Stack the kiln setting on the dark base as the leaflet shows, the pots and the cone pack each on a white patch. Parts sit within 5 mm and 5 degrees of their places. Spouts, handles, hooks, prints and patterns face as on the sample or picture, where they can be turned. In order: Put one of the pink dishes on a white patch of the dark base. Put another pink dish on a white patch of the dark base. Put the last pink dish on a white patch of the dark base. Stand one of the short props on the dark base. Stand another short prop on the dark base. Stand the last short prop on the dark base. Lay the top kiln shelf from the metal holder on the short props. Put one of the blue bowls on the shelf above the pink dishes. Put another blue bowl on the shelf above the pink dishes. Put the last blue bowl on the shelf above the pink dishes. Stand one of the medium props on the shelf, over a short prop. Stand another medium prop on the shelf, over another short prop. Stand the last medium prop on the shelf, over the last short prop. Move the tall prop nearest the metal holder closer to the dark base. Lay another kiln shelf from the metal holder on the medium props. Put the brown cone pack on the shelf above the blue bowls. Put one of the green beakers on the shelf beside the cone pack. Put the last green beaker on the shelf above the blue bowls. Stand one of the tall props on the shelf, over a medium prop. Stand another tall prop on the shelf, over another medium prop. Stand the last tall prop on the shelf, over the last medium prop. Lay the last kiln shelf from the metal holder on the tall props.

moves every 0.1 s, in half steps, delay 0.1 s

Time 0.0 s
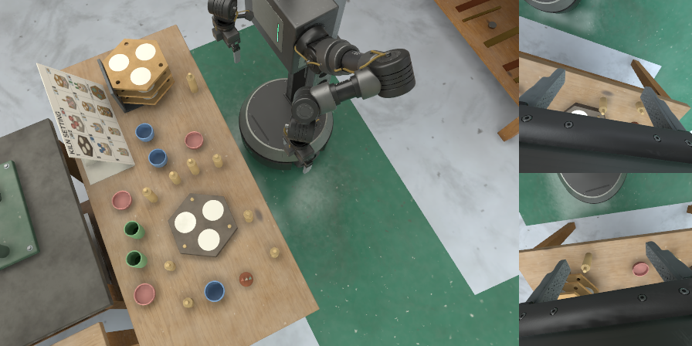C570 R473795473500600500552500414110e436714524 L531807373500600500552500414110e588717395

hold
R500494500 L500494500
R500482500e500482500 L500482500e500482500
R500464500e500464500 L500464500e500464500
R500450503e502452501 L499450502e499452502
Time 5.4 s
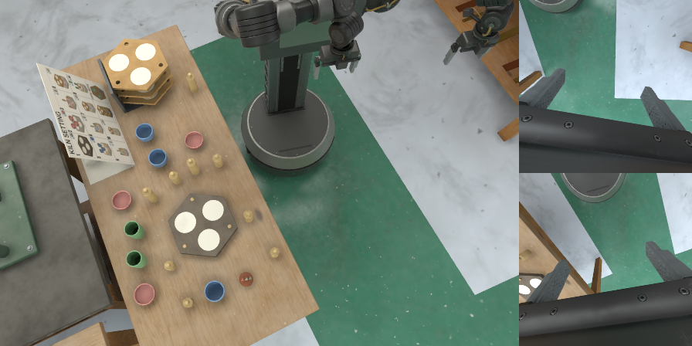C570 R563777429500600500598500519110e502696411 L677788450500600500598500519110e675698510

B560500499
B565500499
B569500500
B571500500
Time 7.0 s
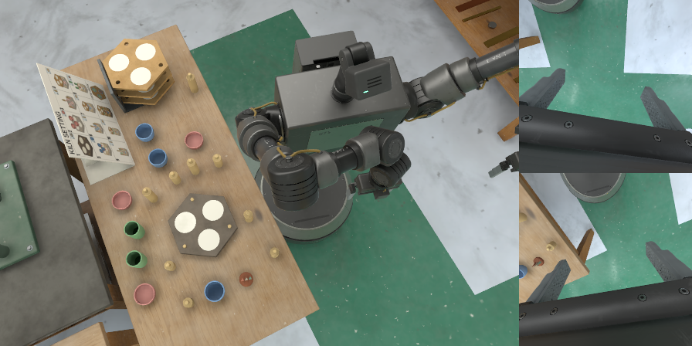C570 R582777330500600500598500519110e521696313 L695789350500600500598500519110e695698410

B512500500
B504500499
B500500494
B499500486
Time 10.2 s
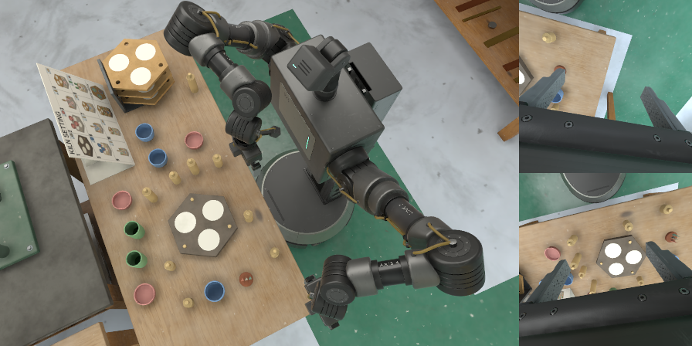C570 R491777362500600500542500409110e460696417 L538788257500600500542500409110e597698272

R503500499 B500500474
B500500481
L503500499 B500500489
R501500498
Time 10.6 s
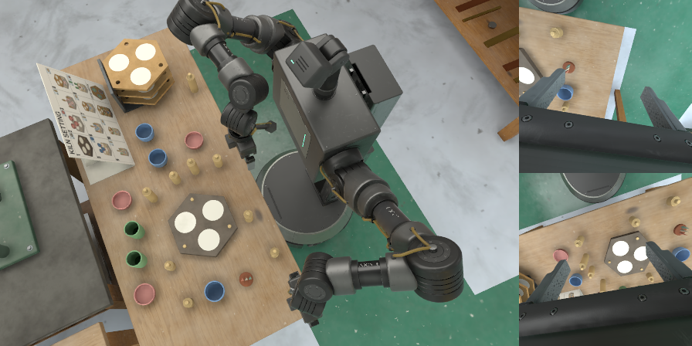C570 R489777366500600500537500407110e461696423 L530788258500600500537500407110e589698270

hold
hold
hold
hold
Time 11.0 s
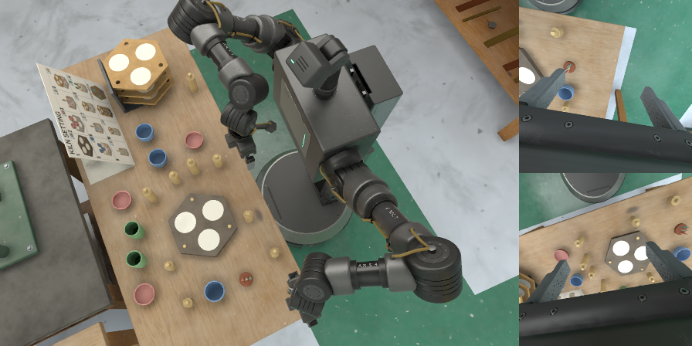C570 R489777366500600500537500407110e461696423 L530789258500600500537500407110e589698270

R499500502500520500500 L485514498498504515490
R500500500500544500500 L469528493496508530500
R503500499500570500500e503496502 L462534489496510539500
R504500498500588500500e509490505 L462534489495510541500
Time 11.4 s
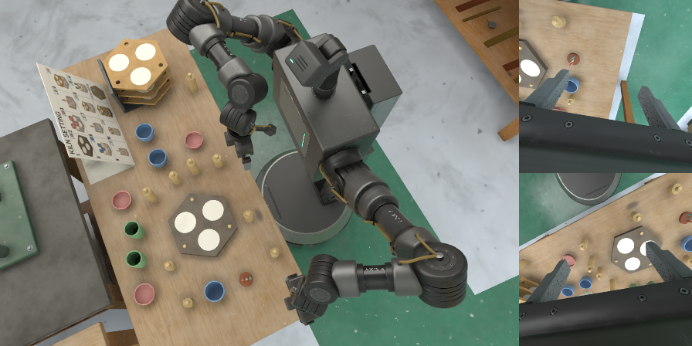C570 R489777366500600500511500401110e461696422 L525793257483599499532504405100e597707265

R500498500500600500500 L454538491495510541500
R499500502500604500500 L443540494494508541500
R497500501500602500500e495506497 L431542494497508540500
R497502501500602500500e507492504 L422546494500508539500
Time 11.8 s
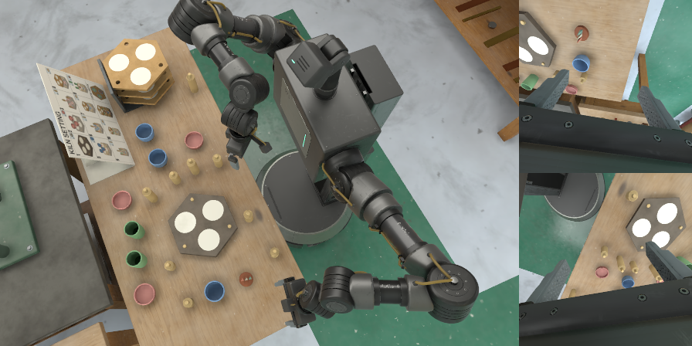C570 R489777366500600500443500418110e461697422 L514801255456590498524509403100e606726257

R500500500500602500500 L416550492503508539500
R502498501500604500500 L409554493504508540500
R500500500500602500500 L399556494507506535500
R497500501500602500500e505494503 L392556494512506530500
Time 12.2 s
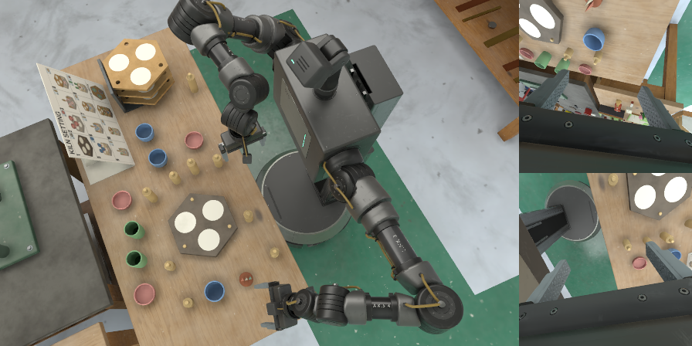C570 R490777366500600500403500475110e461697422 L496811254434575504515518403100e602747249

R497500501500602500500e510488506 L392556494515504525500
R500498500500602500500 L394554495517502519500
R503500502500602500500 L393550497515500514500
R501500498500596500500 L392548499512498507500
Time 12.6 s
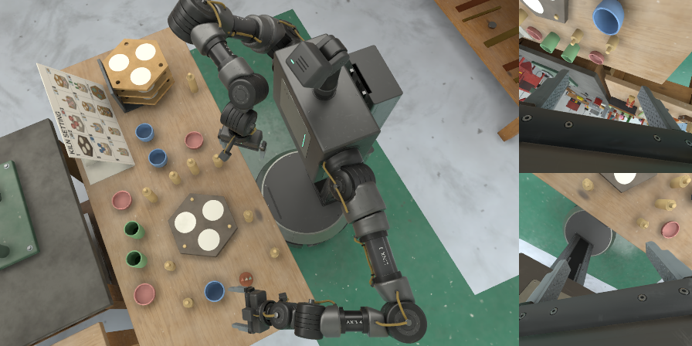C570 R490777366500600500410500545110e461696422 L474822253424564513510530405100e588774244

R495500488496570495500 L389548504509496501500
R494500471491538492490 L390546509503494495500
R488498453485524486500 L393544516494490490500
R487496439480526483500 L395542521487488487500
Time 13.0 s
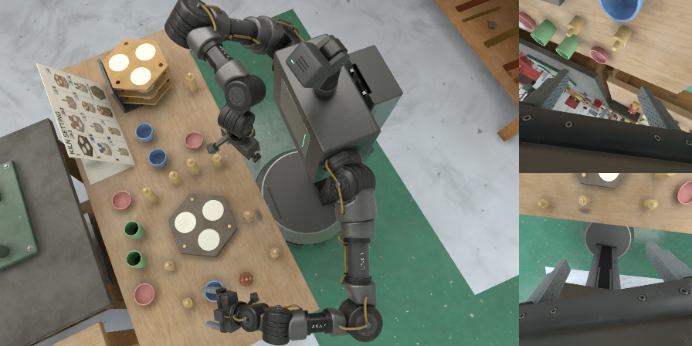C570 R488777360505600494432508573106e457700421 L451832255425565512514533407100e564794246

R481494433478530482500 L394542526478488482500
R477494433478530482500 L395542529472488481500
R473494435481530482500 L399540529467490481500
R471494439482532480500e472532504 L400542527468492483500e372504552
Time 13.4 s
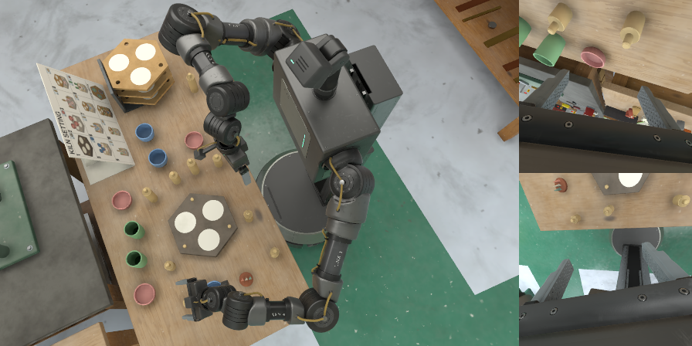C570 R484775347514596478451526583100e451707421 L430840260433574494523514404100e536800254

R467494441482534480500 L399546522475494488500e383502557
R464494444482534483500 L399552517482494492500e393504563
R460496446483534481500 L402558512492494493500
R457498447485534482500 L407556508500496493500
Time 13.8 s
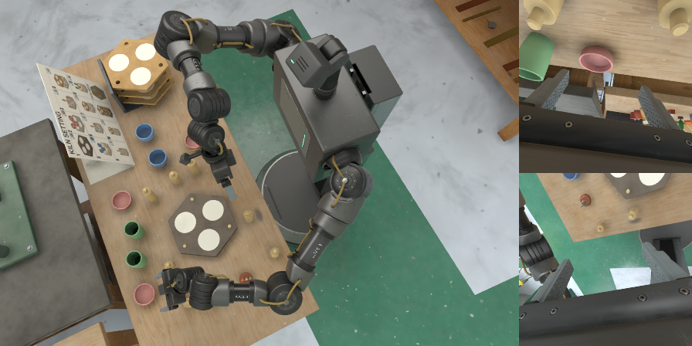C570 R477774335520591463477541588100e446714422 L409850265439577483527500404100e514800266

R451500450486534480500 L429546502
R450500452486534480500 L452528502
R448504458488534481500 L480514498
R447506460488536481500
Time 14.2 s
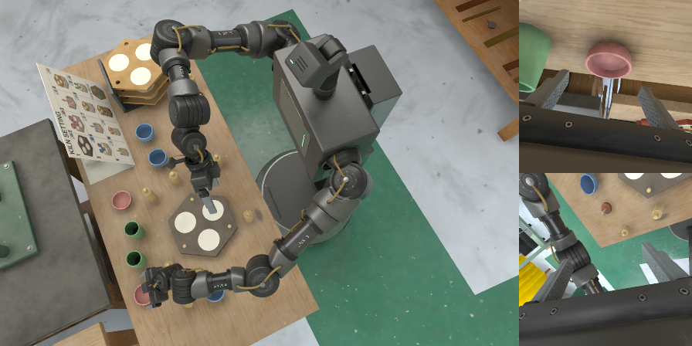C570 R466775325522584450504550586100e441723422 L398857266441579483528500404100e502799276

R442508461490536482500
R437510465490536482500
R434514470491536481500
R432516474491536481500
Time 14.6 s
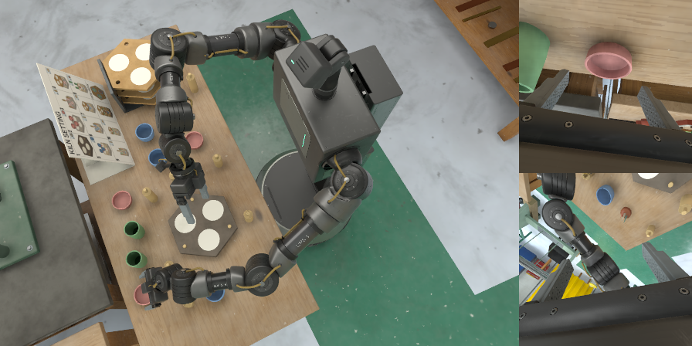C570 R454777318518577439532554578100e437731422 L398857265441579483528500404100e503799276

R431520476492536482500 L500500500
R429522479492536482500
R429526483492536482500
R426530487492536482500e485538510
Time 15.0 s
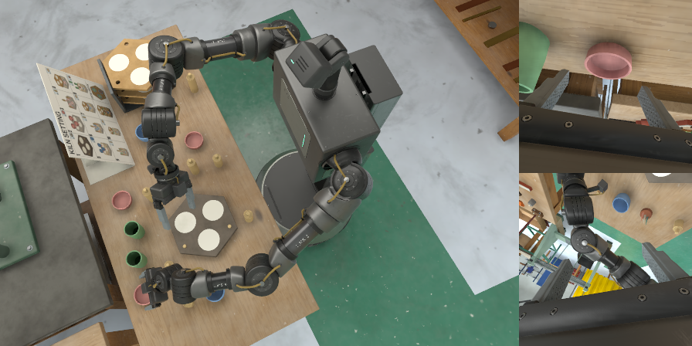C570 R440781314512572431558551564100e434740423 L398857265441579483528500404100e503799276

R423534492495538481500
R424536495495536481500
R424540499495536481500
R425544502494538483500
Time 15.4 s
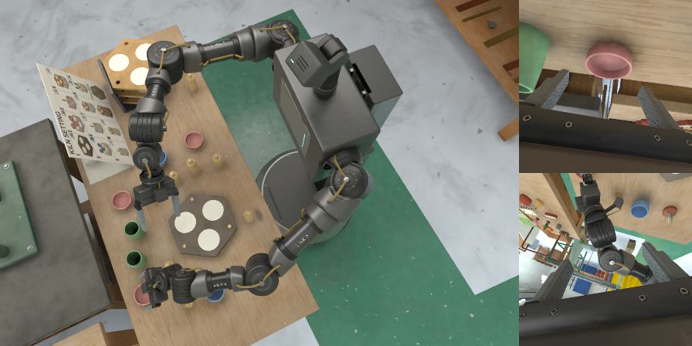C570 R424789312504568427578544545100e431748424 L398857265441579483528500404100e503799276

R426548507496538484500
R426552512497538482500
R425552516497538482500
R426556519498538483500
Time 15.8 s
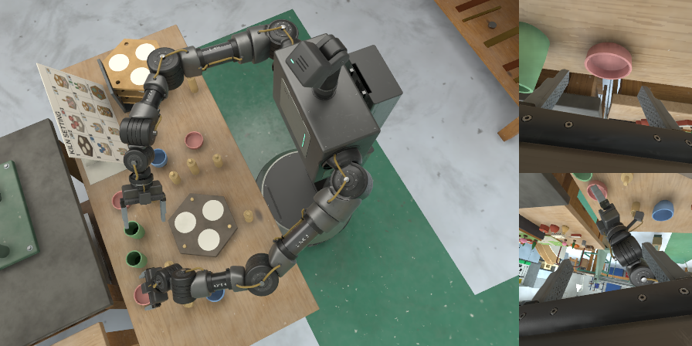C570 R409799314493567426592533521100e430757426 L398857265441579483528500404100e503799276

R427562525498538483500
R430566528498538483500
R431568534500538484500
R431570538500538484500
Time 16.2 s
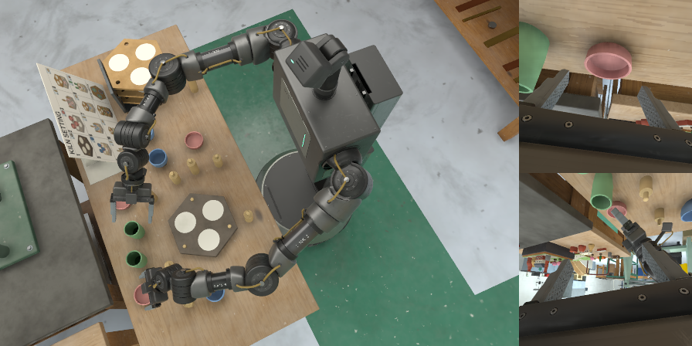C570 R394813320481568429598521495100e429766427 L398857265441579483528500404100e503799276

R435574543500538484500e498536511
R438578547502538485500
R440578551502538485500
R444580555502540485500
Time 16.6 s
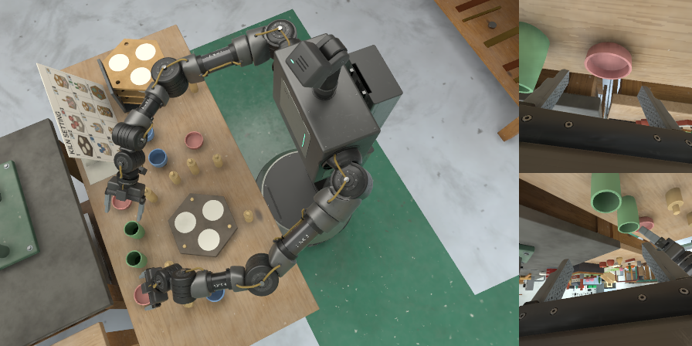C570 R381828329471571436595511469100e429774429 L398857265441579483528500404100e503799276

R447584562501540487500
R450586566503540488500
R454588570504538489500
R461584570504538489500
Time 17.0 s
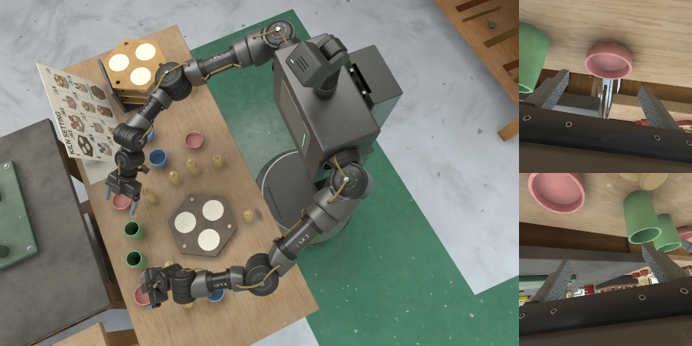C570 R371846342462575447583503444100e430784431 L398857265441579483528500404100e503799276

R471570562503532490500
R480552546502524492500
R489528526502512497500
hold
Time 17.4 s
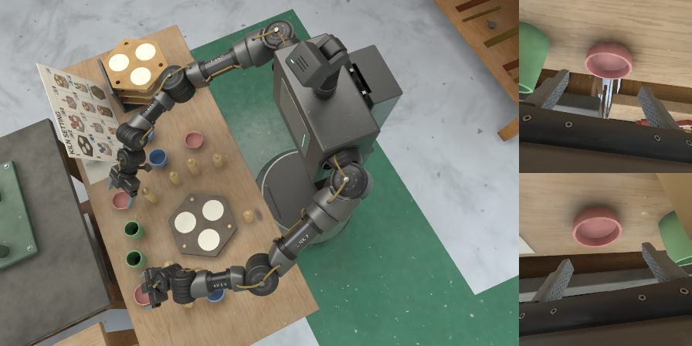C570 R366857352458579455572499431100e431790433 L398857265441579483528500404100e503799276

hold
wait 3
L499500502
hold
hold
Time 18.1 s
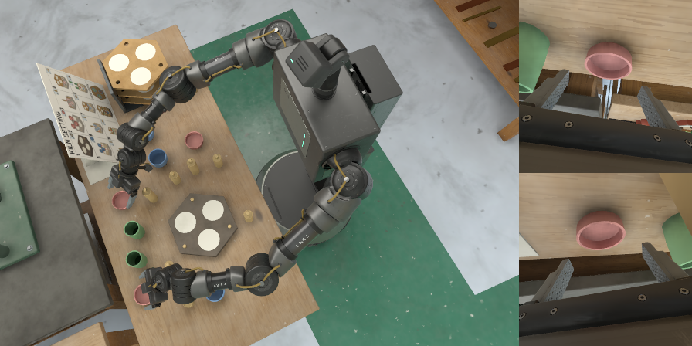C570 R366857352457579455572500431100e431790433 L398857265441579483528500404100e502799276

hold
R497512501
R494528499
R491546495
R491554492
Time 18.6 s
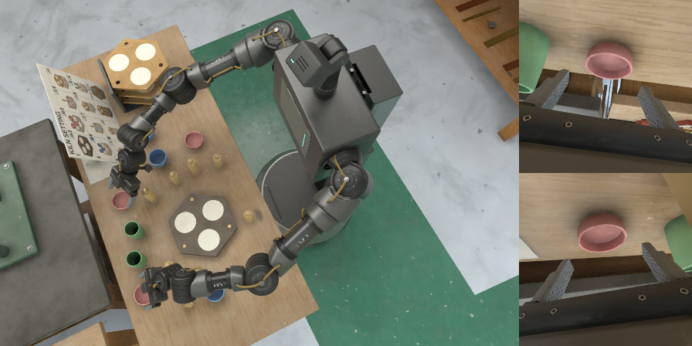C570 R365861352457579455572500431100e433792430 L398857266441579483528500404100e502799276

R492546493
R494530494500500500460
R497514498500500500460
R498508499502500501460
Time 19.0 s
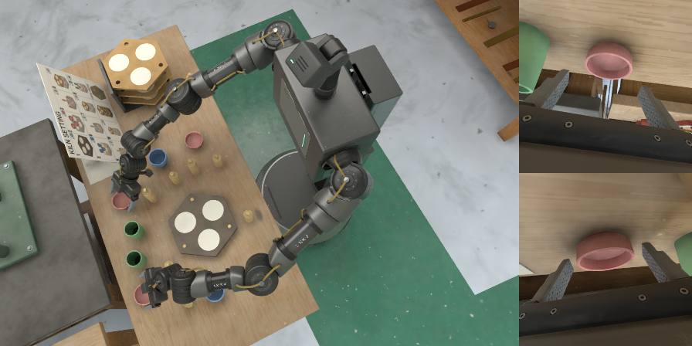C570 R364869350458579455572500431092e437794422 L398857265441579483528500404100e502799276

R500502500500502500460
R500500500500502500460
R500500500500500500490
R500500500500500500490
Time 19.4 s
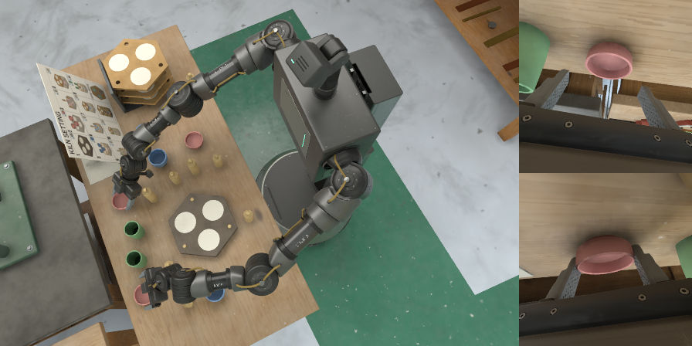C570 R364869350457579456572500431072e437794421 L398857265441579483528500404100e502799276

R500500500500500500490
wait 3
R500484500
R500464500
R500432500500494500500e472460535
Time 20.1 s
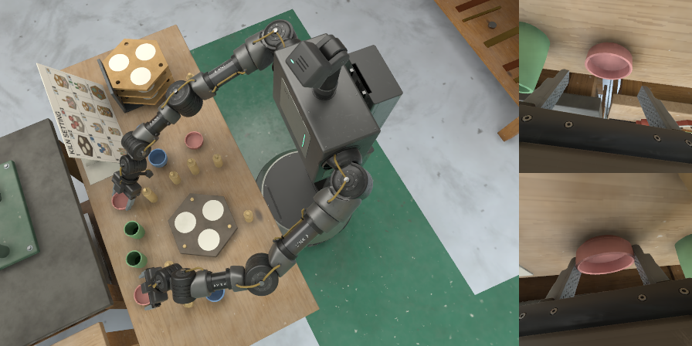C570 R364866350457579456572500431072e435793424 L398857265441579483528500404100e502799276

R503410499500488500500
R511392497500480500500
R524388491501476498500
R547396484501472498500
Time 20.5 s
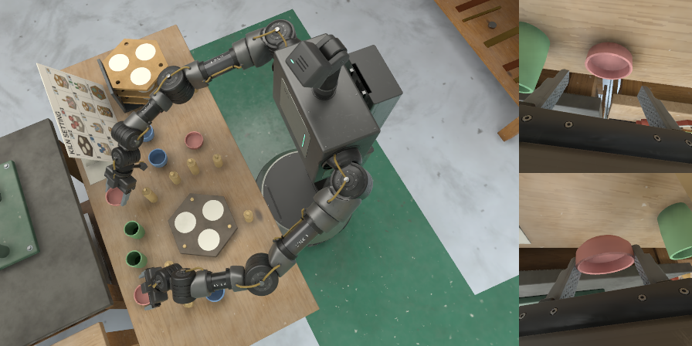C570 R366847350463579451580500440072e430782432 L398857265441579483528500404100e502799276

R571412474500472500500
R594438467498470499500
R606462462498470499500e492486521
R613478462501470498500
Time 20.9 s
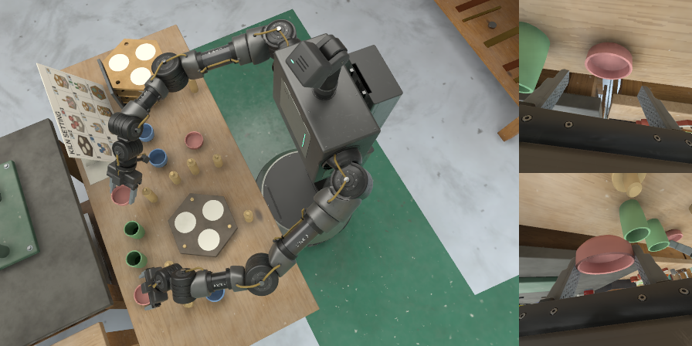C570 R382833344473579445590500456072e427776438 L398857265441579483528500404100e502799276

R618486458501470498500
R619488459500472500500
R619492459498472499500
R617502462500472500500
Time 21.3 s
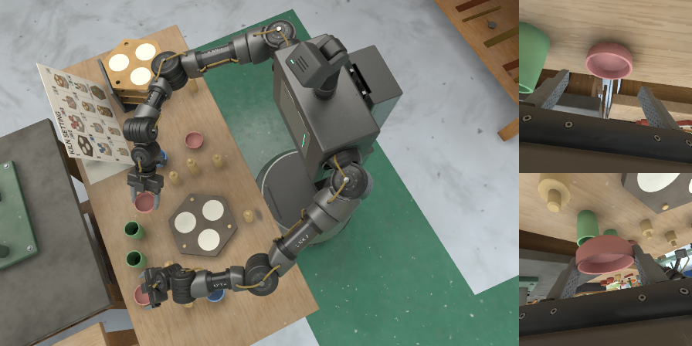C570 R406830336484579441597500475072e427777437 L398857265441579483528500404100e502799276

R610516463501470498500
R595546468501470498500e510528478
R577574476498472499500e513544482
R548594486498478499500
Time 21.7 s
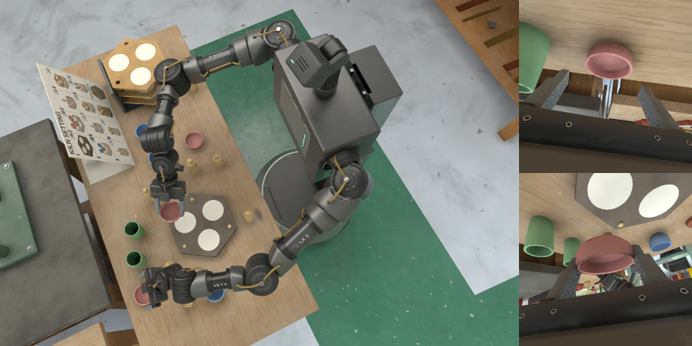C570 R426839329497579439600500495072e429783433 L398857265441579483528500404100e502799276

R522596494498484499500
R507576500500492500500
R502552501
R500524500
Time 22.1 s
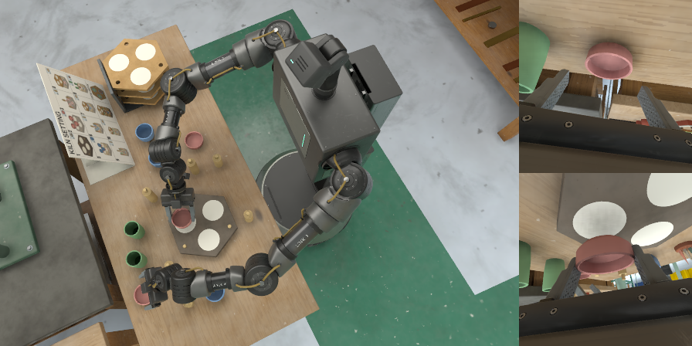C570 R429854328502579439600500502072e432792432 L398857265441579483528500404100e502799276

hold
hold
hold
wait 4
R499508497 L498512499
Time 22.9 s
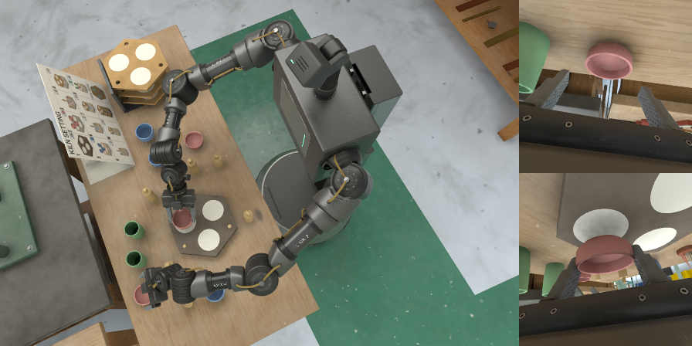C570 R429856328501579439600500502072e432793432 L398857265441579483528500404100e502799276

R500520496 L492526498
R500530496 L489546496
R499534497 L485554494
R501528498 L489546496
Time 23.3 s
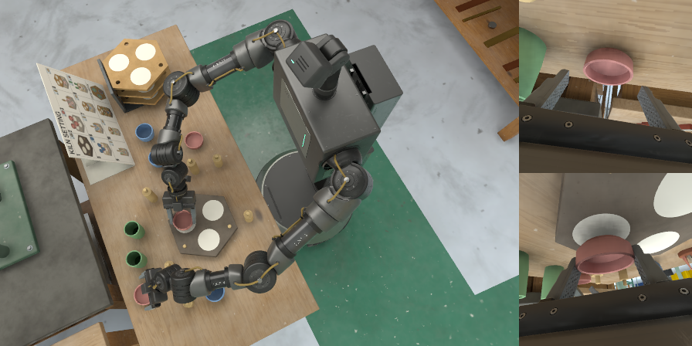C570 R429860328502579439600500502072e434796431 L396864265441579483528500404100e499801281

R501518498497500501517 L493528496500500500460
L497514498500500500460
R502502501500500500500 L498506499500500500460
L499502502500500500460
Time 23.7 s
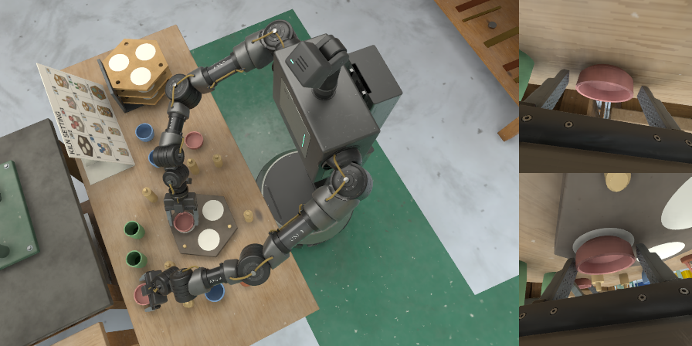C570 R429863327501578438600500502089e435798431 L395869264441579483528500404086e497801284

L500500500500500500460
L500500500500500500490
L500500500500500500490
L500500500500500500490
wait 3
R500482500 L502484501
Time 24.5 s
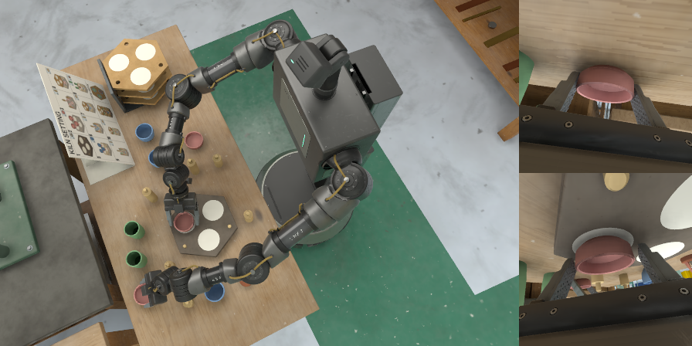C570 R429863327502579438600500502089e435798431 L394869264441579483528500404073e497801284

R499460502 L503464502
R499428509e481456509 L508434507500508500500
R502410520503500499511e475440518 L518414517500516500500
R502404548504500500500 L539410537500526500500
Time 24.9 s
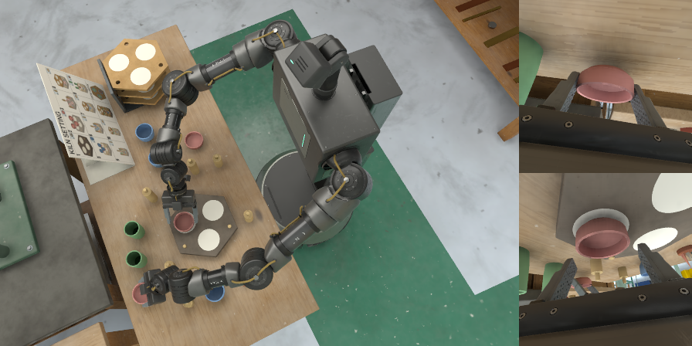C570 R429851329501579439600500502089e431790433 L396858266440579486523500403073e501798278

R505420575507500500500 L562428557500532500500e559492435
R505446603509500501500 L580456573500538500500
R505472617509498501500 L589480581503538499500
R505492626510498499500 L594498585503538499500
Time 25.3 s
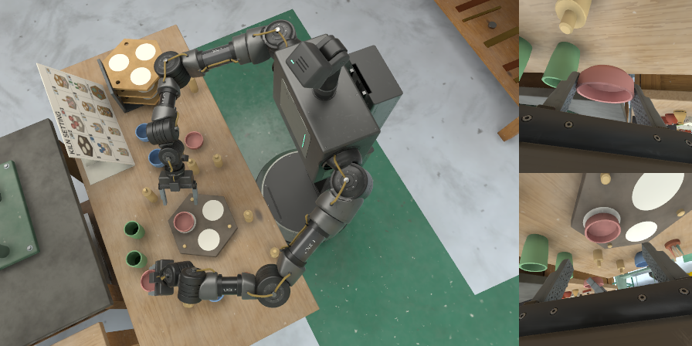C570 R430839347501582443600501502100e426782448 L411848279438579500500500400073e514799266

R505502626508500498500 L594504585501538498500
R505504626508500498500e502488608 L594506585501538498500
R505504626509500501500 L595504584501538498500
R503502625509500501500 L596504585503538499500
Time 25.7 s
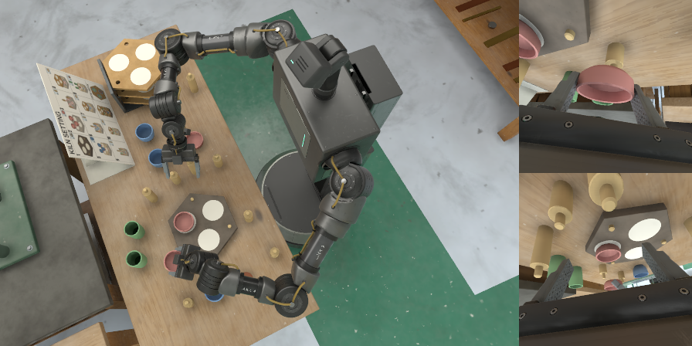C570 R430839373501585447600500502100e427780470 L429848295441579515474499403073e526803260

R505504626510500499500 L595508584503538499500
R505504626510498499500 L589516578500532500500e545512487
R506506624510498499500 L579524570500524500500e537514492
R506516624508500498500 L555532549501514498500
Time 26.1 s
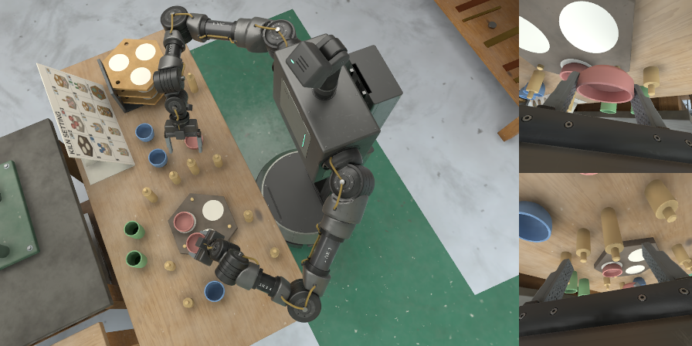C570 R431839398501588453600500503100e432778491 L447851311445579528454499411073e535806257

R505530617507500500500 L528534523
R502556587507500500500 L508522507
R501580557507500500500
R502576524e513526510 L500502500
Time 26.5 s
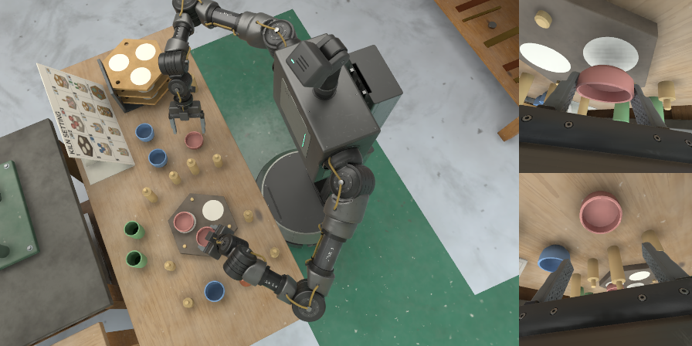C570 R432850416501590457600500502100e440781506 L451856314446579529452500412073e538809258

R500554504e506522501
R499528497e500512496
R501510498
hold
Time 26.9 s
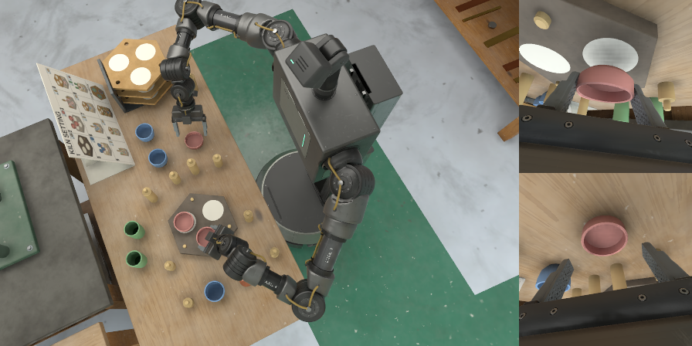C570 R432857417501591458600500502100e440784506 L451856314446579530452500412073e538809258

hold
hold
R499512497 L501510498
R501528494 L501520498501500503500
R502546492 L503528499
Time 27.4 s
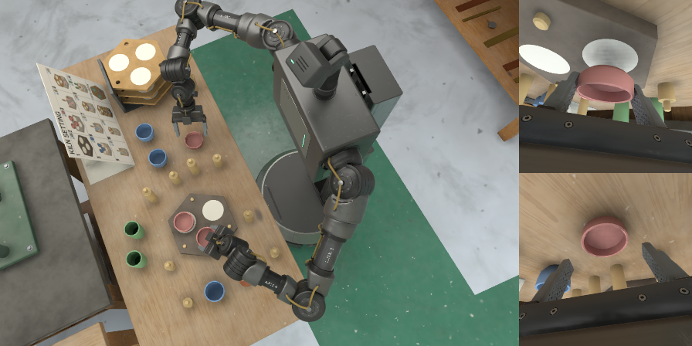C570 R432860417501591458600500502100e440785505 L451858314446579530452500412073e539810258

R502554489 L501528498
R501548491 L500524500
R500532496500500500460 L500518500500500500516
R499516497499500502460
